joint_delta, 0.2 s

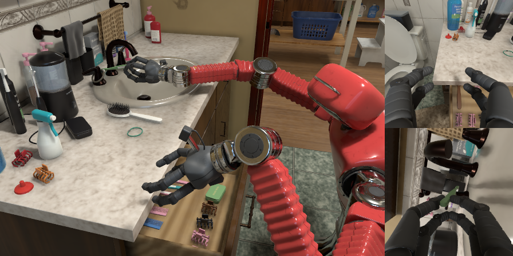R joints 139 20 -113 53 22 -33 -101, 1007 -225 923, 100 -8 1, -1 -24 -97, 6, tips 19 -13 147, 18 9 145, -18 5 145, -18 -4 145. L joints 118 74 -40 114 -106 89 -56, 629 420 937, 85 0 -53, 0 -100 0, 62, tips 18 39 147, 18 -39 147, -18 -39 147, -18 39 147. Torso joints 50. Camera 413 917 1392, 23 -82 -52, -96 -27 -1

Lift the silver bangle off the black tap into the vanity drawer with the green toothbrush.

R504501495499526509483494t500533479i499458469m500462470r500539469 L499501500500500499500501t500500500i500500500m500500500r500500500
